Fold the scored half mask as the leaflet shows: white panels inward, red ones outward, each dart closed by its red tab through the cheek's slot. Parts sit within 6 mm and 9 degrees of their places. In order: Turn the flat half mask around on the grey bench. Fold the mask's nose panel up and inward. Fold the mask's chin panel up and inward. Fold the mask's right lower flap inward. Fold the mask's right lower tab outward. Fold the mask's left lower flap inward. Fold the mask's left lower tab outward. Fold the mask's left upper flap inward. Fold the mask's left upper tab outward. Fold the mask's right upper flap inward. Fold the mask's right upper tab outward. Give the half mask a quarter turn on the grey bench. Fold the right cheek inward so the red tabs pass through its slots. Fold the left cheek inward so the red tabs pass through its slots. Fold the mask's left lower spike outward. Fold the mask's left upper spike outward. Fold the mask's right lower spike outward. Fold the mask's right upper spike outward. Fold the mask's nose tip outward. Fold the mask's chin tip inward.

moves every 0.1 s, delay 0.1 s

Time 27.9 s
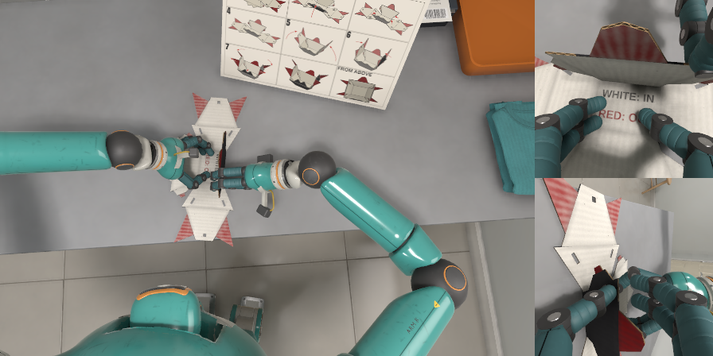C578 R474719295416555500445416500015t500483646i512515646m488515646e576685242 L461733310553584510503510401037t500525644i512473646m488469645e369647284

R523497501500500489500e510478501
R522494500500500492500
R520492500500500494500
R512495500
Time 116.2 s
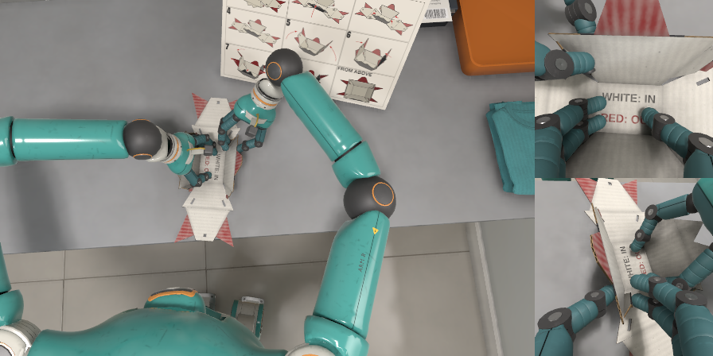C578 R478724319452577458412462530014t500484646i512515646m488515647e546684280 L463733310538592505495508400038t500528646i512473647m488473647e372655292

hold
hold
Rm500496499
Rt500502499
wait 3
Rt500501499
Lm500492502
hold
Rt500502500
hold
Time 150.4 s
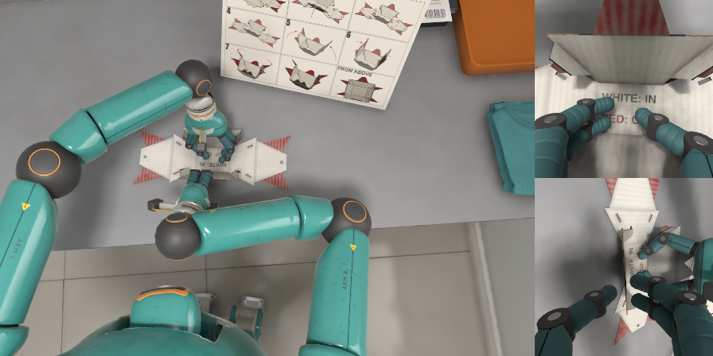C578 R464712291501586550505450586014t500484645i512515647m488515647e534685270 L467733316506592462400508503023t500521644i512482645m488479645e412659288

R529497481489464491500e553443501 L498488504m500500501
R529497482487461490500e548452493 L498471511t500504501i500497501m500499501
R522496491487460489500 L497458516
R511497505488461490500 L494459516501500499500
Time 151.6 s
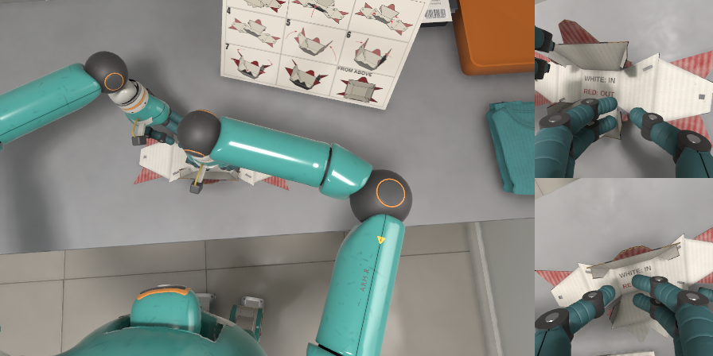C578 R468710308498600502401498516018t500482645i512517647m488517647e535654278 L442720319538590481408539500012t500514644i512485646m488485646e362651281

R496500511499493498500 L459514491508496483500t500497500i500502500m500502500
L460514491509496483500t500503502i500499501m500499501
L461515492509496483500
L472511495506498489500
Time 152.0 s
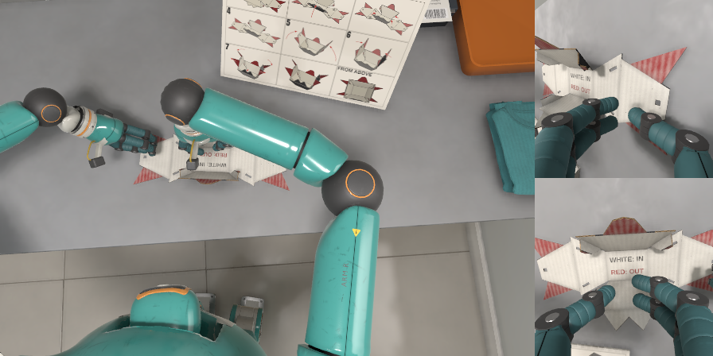C578 R466710313501600499400501505018t500482645i512517647m488517647e532654279 L427725316558581493419559501010t500513645i512486646m488486646e344655268

R499501500500500500500 L489505498502499496500t500501500i500499500
hold
hold
R500500500
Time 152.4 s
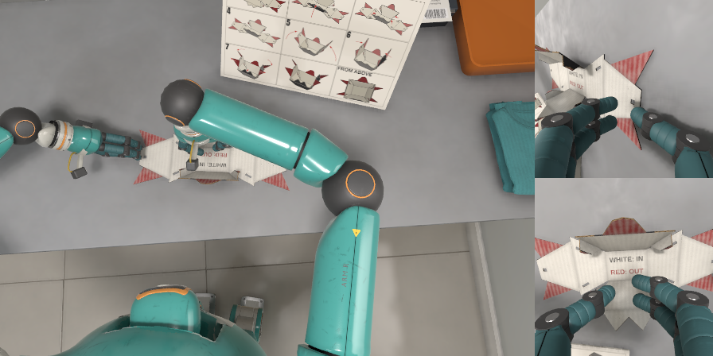C578 R466710313501600499400501505018t500482645i512517647m488517647e532654279 L420728315566575499425566503014t500516645i512485646m488485647e337659261

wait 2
R500501500
hold
L500500500
hold
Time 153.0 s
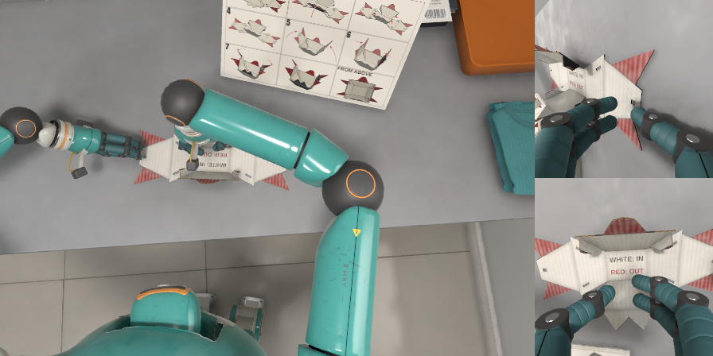C578 R465710313501600499400501505018t500482645i512517647m488517647e532654279 L420728315566575499425566503014t500516645i512485646m488485647e337659261

hold
R499513499 L500501500499501500500
R499525498501499499500 L499502500499501499500
R500533499
R500534500
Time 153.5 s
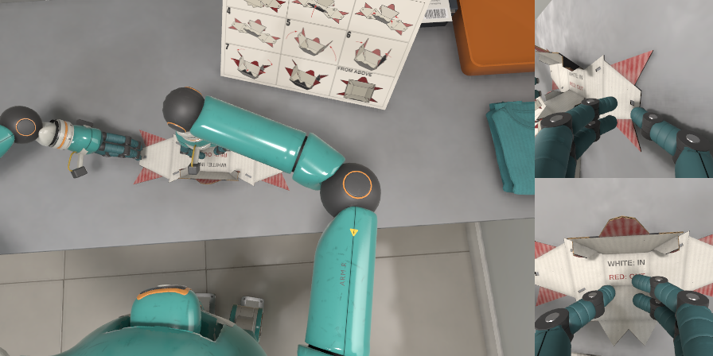C578 R465717313502600500400502505018t500482645i512517647m488517647e531657279 L419728315567574498426567503014t500516645i512485646m488485647e337659261

R501535500
R501531500
R501523500
R500515500
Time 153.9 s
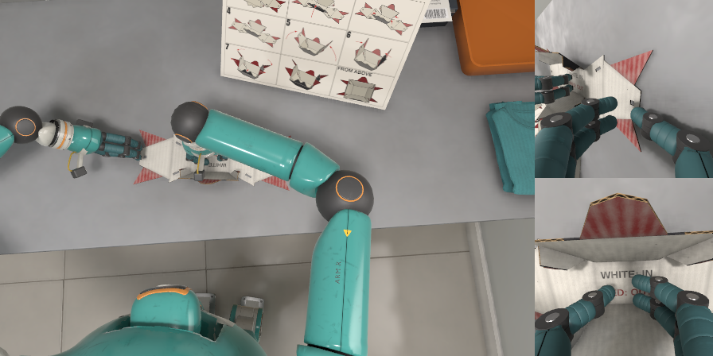C578 R466732313502600500400502505018t500482645i512517647m488517647e530666277 L419728315567574498426567503014t500516645i512485646m488485647e337659261

R500512500e499502499
R500511499
R502511499i500502501
hold
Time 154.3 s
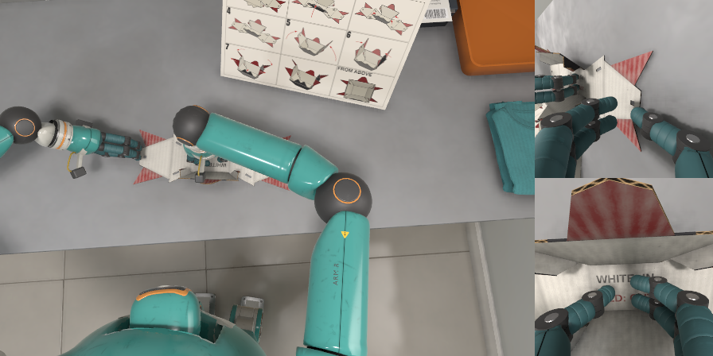C578 R465733313501600501400501505016t500482645i512515645m488515646e530666277 L419728315567574498426567503014t500516645i512485646m488485647e337659261

R502511499i500503502m500502502
Rt500502500i500501501m500501501
Rt500505499i500498500m500498500
hold
L500499503
L500498503
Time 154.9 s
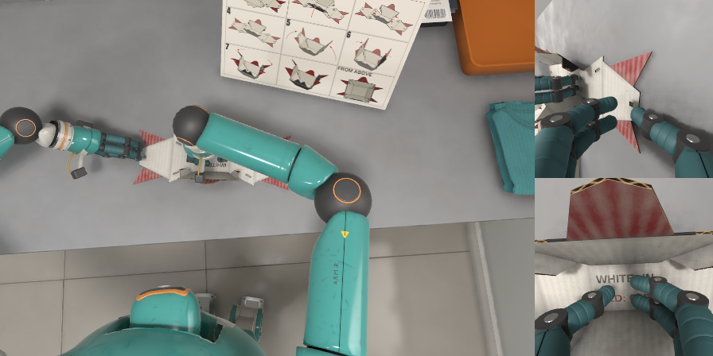C578 R465733313501600501400501505016t500482645i512515645m488515645e530666277 L419728315567574498426567503014t500516645i512485646m488485647e337659261

hold
L500499502
hold
hold
L501504501500500501500
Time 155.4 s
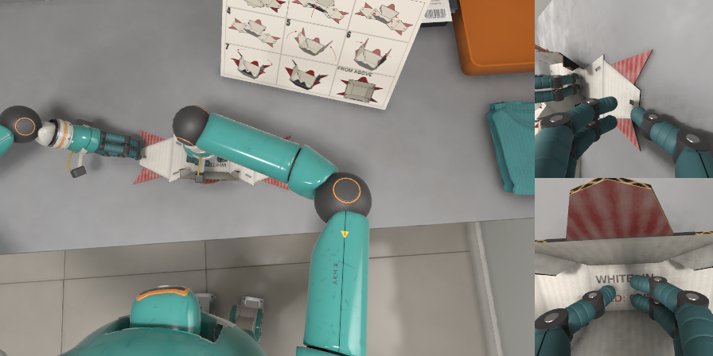C578 R465733313501600501400501505015t500482645i512515645m488515645e530666277 L419728315567574498426567503014t500516645i512485646m488485647e338659261

L502509501500499501500e503500503
Rt500504499 L502511502
L502509502
L503506501
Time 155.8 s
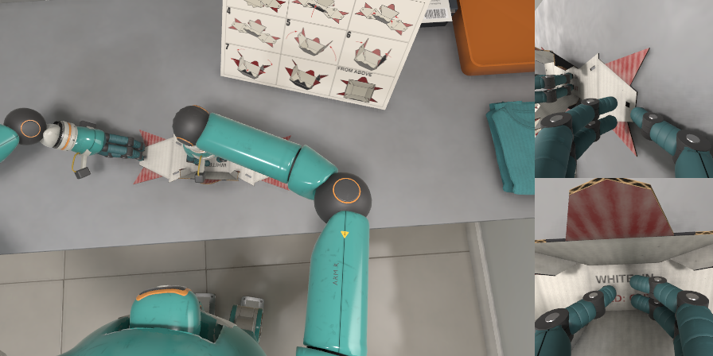C578 R465733313501600501400501505014t500483645i512514645m488515645e530666277 L420731315566575498425566502014t500516645i512485646m488485647e339660262

L505502500
L506501500
L505501501
L503501501t500502501
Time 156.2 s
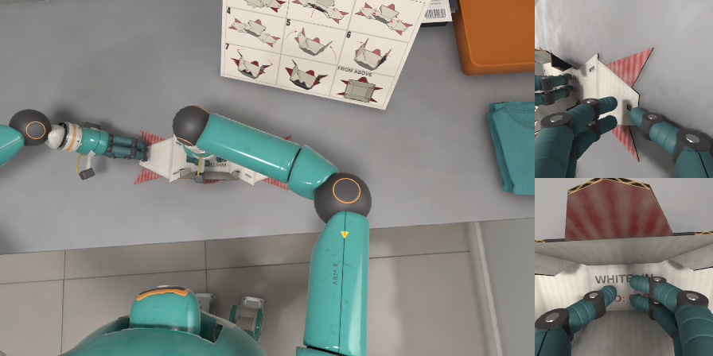C578 R465734313501600501400501505013t500484644i512514645m488514645e530666277 L422732315566575498425566502013t500515645i512485646m488485647e339661263

L503500501
Ri500500501 L503497501500500502500
Rt500502500 L504493501500500504500
L505489501500500505500
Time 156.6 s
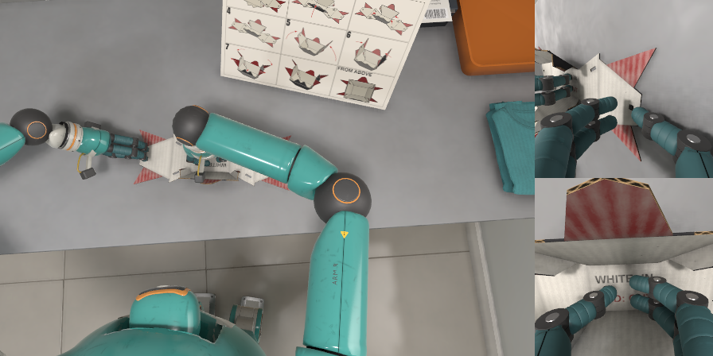C578 R465734313501600501400501505013t500484644i512514645m488514645e530666277 L422731315564577498424564502015t500518646i512485646m488485647e340660263

L505487501500500506500
L506486501500500508500t500497499
Rm500500501 L508486500500500508500
L510487500500500508500t500496499
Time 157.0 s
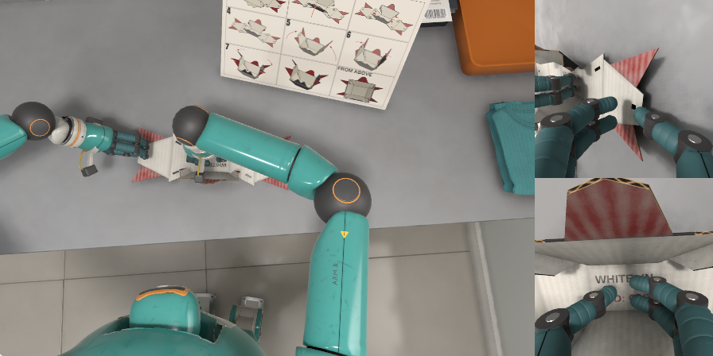C578 R465733313501600501400501505013t500484644i512514645m488514645e530666277 L424725315555584499416555502017t500519646i512485646m488485647e342653267

L512488501500501508500t500495499
Rt500501500 L514489500500501508500
L515490500500500508500t500493498e514486513
Ri500501501 L515491500500500508500
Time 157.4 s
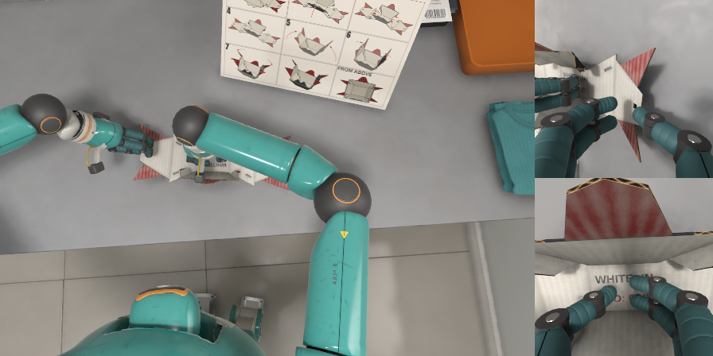C578 R465733313501600501400501505013t500484644i512514645m488514645e530666277 L428720315544590499410544503016t500518646i512485646m488485647e347647271

Rm500501501 L516492500500500508500t500494498
L517493500500500507500
L516495500500500507500
L511499501
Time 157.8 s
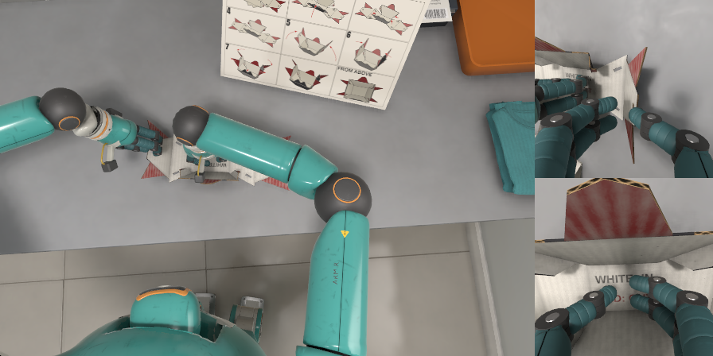C578 R465733313501600501400501505013t500484644i512514645m488514645e530666277 L433716315534594499406534503011t500513644i512485646m488485647e352643275

L504502501
L497501501500500497500t500502501
L492499501500500494500
L489497501499500493500t500503501
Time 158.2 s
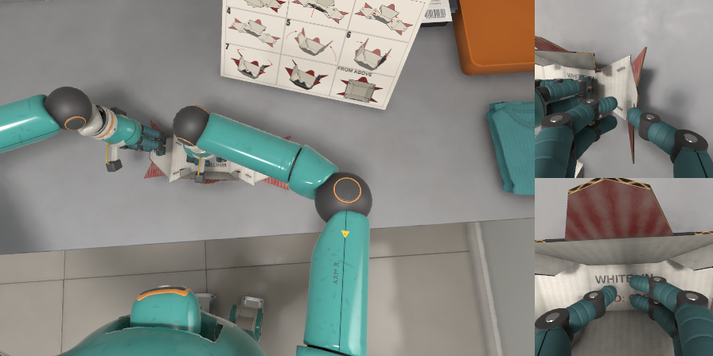C578 R465733313501600501400501505013t500484644i512514645m488514645e530666277 L434716315534594500406534503010t500513644i512485646m488485647e354643277

L489496502499500493500t500503501
L489496502500500493500
L490496501500500493500
L494497501
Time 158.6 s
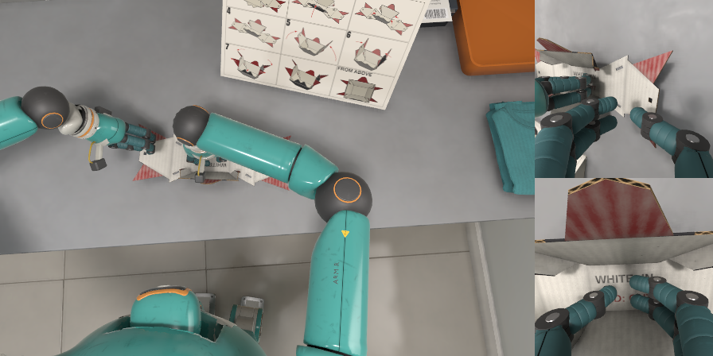C578 R465733313501600501400501505013t500484644i512514645m488514645e530666277 L429714315544590499410544502013t500516645i512485646m488485647e348644272

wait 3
L500501501
hold
L500502501
L500503501
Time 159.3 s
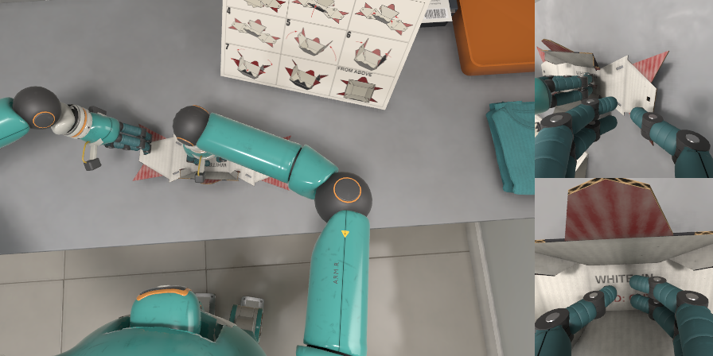C578 R465733313501600501400501505013t500484644i512514645m488514645e530666277 L428713315546589499411546502013t500516645i512485646m488485647e345644270

hold
hold
hold
L481511501499501490500t500495500i500505500m500505500
L463523502498501480500
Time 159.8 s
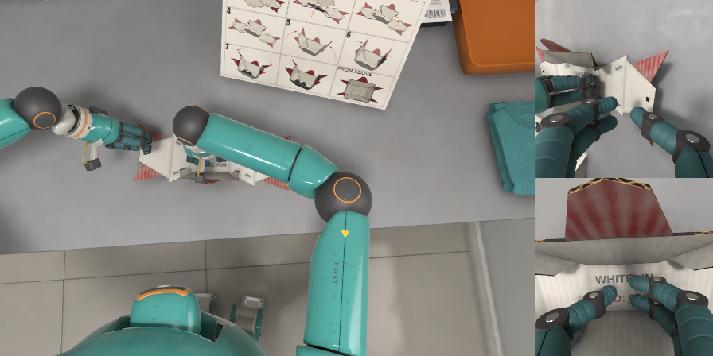C578 R465733313501600501400501505013t500484644i512514645m488514645e530666277 L428714315548588499412548503013t500516645i512485646m488485647e343647268

L463533502499500472500t500495500i500505500m500505500e472537469
L478536502499499469500t500495500i500505500m500506500
L496531502500499476500t500495500i500505500m500505500
L512522501500500485500t500495500i500505500m500505500
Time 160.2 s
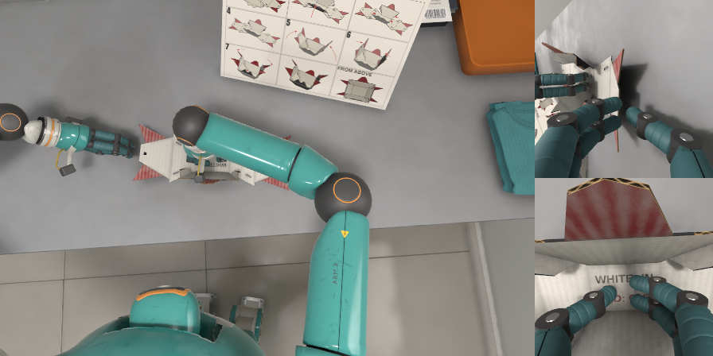C578 R465733313501600501400501505013t500484644i512514645m488514645e530666277 L416725315575566497434575501002t500510645i512490647m488491647e335660259

L522510500500500493500t500497499i500502499m500503499
L525504499t500490495i500508496m500509496
L526502500t500482490i500514493m500515492
L527502500500500500500t500481489i500515493m500516492e510501510
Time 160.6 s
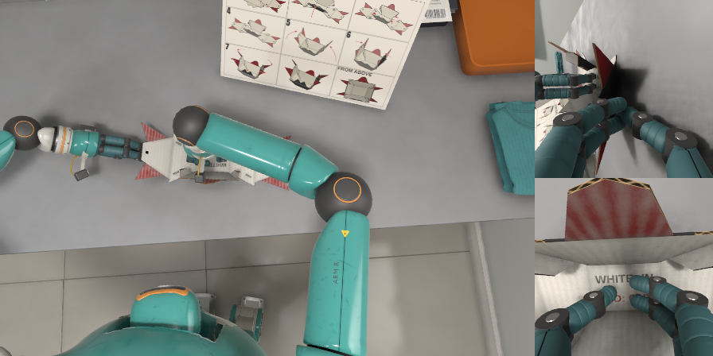C578 R465733313501600501400501505013t500484644i512514645m488514645e530666277 L425731315584555497445584502000t500504644i512496645m488497646e339671260

L525500500t500488494i500509496m500510495
L524500500t500495498i500503499m500505498
L520500502t500501501i500498501m500499501
L516498504t500501500
